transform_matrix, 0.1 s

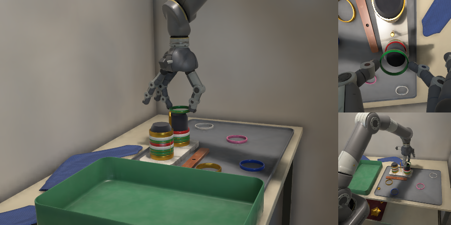R 712 -68 153, 1 0 -100, 100 6 1, 63, tips 0 -45 176, 30 111 167, 0 41 178, -30 110 168. Camera -20 888 433, 61 -75 -25, -78 -63 -2
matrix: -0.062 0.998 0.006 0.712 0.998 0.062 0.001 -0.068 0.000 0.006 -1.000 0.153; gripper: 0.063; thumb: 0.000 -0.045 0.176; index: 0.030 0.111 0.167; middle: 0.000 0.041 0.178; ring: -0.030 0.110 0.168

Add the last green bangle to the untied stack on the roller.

matrix: -0.074 0.997 0.008 0.715 0.997 0.074 0.005 -0.063 0.004 0.009 -1.000 0.152; gripper: 0.048; thumb: 0.000 -0.043 0.175; middle: 0.000 0.037 0.177
